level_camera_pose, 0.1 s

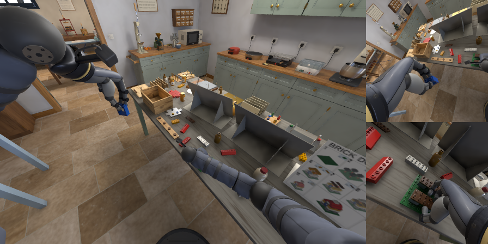R 91 682 395, -5 100 6, 79 0 61, 22, tips 18 21 106, 18 71 108, 7 45 63, -10 43 56, -22 42 51. L -203 229 330, 0 100 1, -14 1 -99, 10, tips 15 -33 124, 24 -58 126, 6 -59 125, -10 -43 56, -22 -42 51. Base. Head 0 43. Camera 710, 0 68 73, 100 0 0
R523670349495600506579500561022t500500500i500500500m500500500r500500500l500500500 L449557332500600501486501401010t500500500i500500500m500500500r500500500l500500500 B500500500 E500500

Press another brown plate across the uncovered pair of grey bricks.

R523669349496600505579500561015t500505500i500496500m500498511r500497511l501497509 L449557332500600500486500401000t503479493i498512495m500509496 E501500
